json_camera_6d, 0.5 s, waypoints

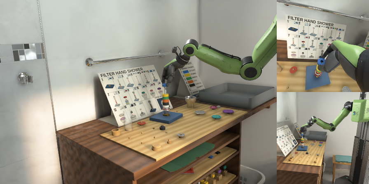R 139 -45 1262, -29 96 5, -38 -17 91, 16, tips 15 25 124, 15 66 125, 7 45 65, -10 42 57. Base. Camera 427, -6 -98 -21
{"arm": {"position": [0.139, -0.045, 1.262], "rotation": [-0.879, -0.240, -0.412, -0.381, -0.166, 0.910], "gripper": 0.016, "thumb": [0.015, 0.025, 0.124], "index": [0.015, 0.066, 0.125], "middle": [0.007, 0.045, 0.065], "ring": [-0.010, 0.042, 0.057]}, "base": [0.000, 0.000, 0.000]}

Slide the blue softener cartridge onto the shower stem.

{"arm": {"position": [0.140, -0.019, 1.268], "rotation": [-0.871, -0.243, -0.426, -0.394, -0.169, 0.903], "gripper": 0.000, "thumb": [0.016, 0.031, 0.123], "index": [0.016, 0.060, 0.124], "middle": [0.007, 0.045, 0.065], "ring": [-0.010, 0.042, 0.058]}, "base": [0.000, 0.000, 0.000]}
